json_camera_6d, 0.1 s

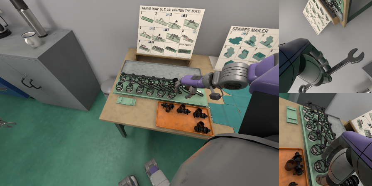R 223 2 523, 0 56 83, -68 -60 41, 39, tips 15 20 124, 23 74 125, 6 74 125, -10 40 66. L -509 84 331, -50 -71 50, -87 40 -29, 7, tips 14 -37 125, 22 -59 126, 4 -60 126, -10 -41 66. Base. Head -30 55. Camera 559, 0 -58 -82
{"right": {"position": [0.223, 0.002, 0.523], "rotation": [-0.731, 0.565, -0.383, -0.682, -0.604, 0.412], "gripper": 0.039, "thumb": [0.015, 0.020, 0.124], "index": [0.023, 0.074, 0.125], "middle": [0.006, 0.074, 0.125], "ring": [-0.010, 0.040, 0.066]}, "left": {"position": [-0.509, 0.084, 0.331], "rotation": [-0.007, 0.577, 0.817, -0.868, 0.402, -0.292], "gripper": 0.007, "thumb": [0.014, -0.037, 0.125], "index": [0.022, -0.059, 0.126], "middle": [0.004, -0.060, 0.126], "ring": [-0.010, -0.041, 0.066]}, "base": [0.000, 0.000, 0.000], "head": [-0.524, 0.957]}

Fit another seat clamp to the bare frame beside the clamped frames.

{"right": {"position": [0.248, 0.009, 0.522], "rotation": [-0.662, 0.619, -0.422, -0.749, -0.548, 0.372], "gripper": 0.039, "thumb": [0.015, 0.020, 0.124], "index": [0.023, 0.074, 0.125], "middle": [0.006, 0.074, 0.125], "ring": [-0.010, 0.040, 0.067]}, "left": {"position": [-0.509, 0.084, 0.331], "rotation": [-0.007, 0.578, 0.816, -0.868, 0.402, -0.292], "gripper": 0.000, "thumb": [0.015, -0.054, 0.119], "index": [0.021, -0.051, 0.123], "middle": [0.004, -0.052, 0.122], "ring": [-0.010, -0.041, 0.065]}, "base": [0.000, 0.000, 0.000], "head": [-0.524, 0.957]}
